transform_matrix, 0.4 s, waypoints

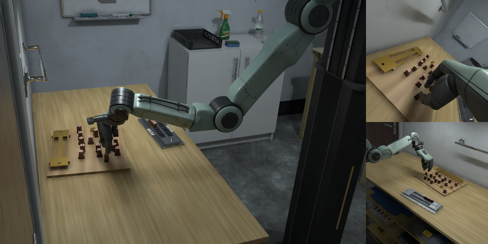R 702 -148 73, 2 -6 -100, 17 -98 6, 9, tips 19 36 148, 21 77 150, 8 52 89, -13 48 80. Base. Camera 795 1110 774, -26 -86 -43, -96 26 4
matrix: 0.985 0.172 0.015 0.702 0.172 -0.983 -0.057 -0.148 0.005 0.058 -0.998 0.073; gripper: 0.009; thumb: 0.019 0.036 0.148; index: 0.021 0.077 0.150; middle: 0.008 0.052 0.089; ring: -0.013 0.048 0.080
base: 0.000 0.000 0.000

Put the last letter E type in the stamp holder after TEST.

matrix: 0.954 -0.301 -0.020 0.702 -0.301 -0.952 -0.056 -0.147 -0.002 0.059 -0.998 0.061; gripper: 0.010; thumb: 0.019 0.037 0.148; index: 0.020 0.076 0.150; ring: -0.013 0.048 0.079
